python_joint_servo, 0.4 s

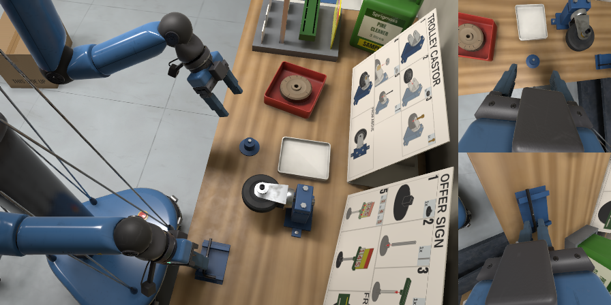R joints -12 -11 101 -2 -59 -80, 475 -141 38, 51 8 -86, 86 1 51, 15. L joints 12 -11 126 15 -84 -24, 470 238 185, 55 -15 -82, -25 -97 0, 70. Torso joints 845. Base. Camera 615 -342 962, -13 48 -87, 98 21 -3
right.servo_j([-0.201, -0.188, 1.760, -0.031, -1.030, -1.391])
right.gripper.move(0.015)
left.servo_j([0.204, -0.187, 2.201, 0.260, -1.458, -0.416])
left.gripper.move(0.070)
torso.move(0.845)
base.move(0.000, 0.000, 0.000)

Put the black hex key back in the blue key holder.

right.servo_j([-0.220, -0.228, 1.983, -0.058, -1.180, -1.408])
left.servo_j([0.204, -0.186, 2.200, 0.260, -1.458, -0.416])
